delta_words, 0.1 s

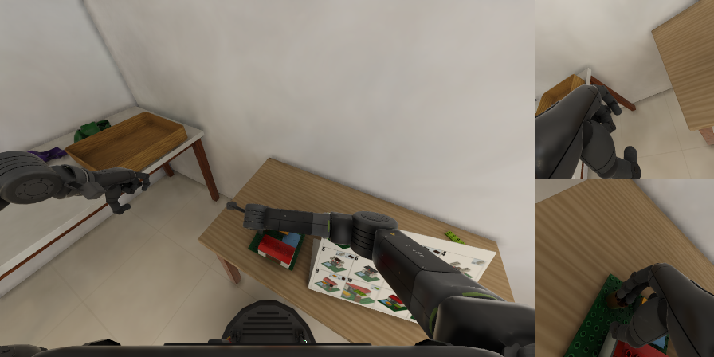R -14 664 352, -6 99 -11, 44 13 89, 36, tips 15 21 125, 24 71 126, 6 72 125, -10 40 66, -21 39 59. L -372 415 305, 0 100 0, -26 0 -97, 32, tips 15 -15 108, 16 -80 109, 7 -44 74, -10 -40 66, -22 -39 59. Base. Head 0 47. Camera 728, 0 73 68, 100 0 0

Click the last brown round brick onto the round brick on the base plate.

R up 15 near 1 tipaway 2 tipright 1 open 5t500499500i501506501m501504503r500500500l500500500 L away 2 open 1t500500500i500500500m500500500r500500500l500500499 B500500500
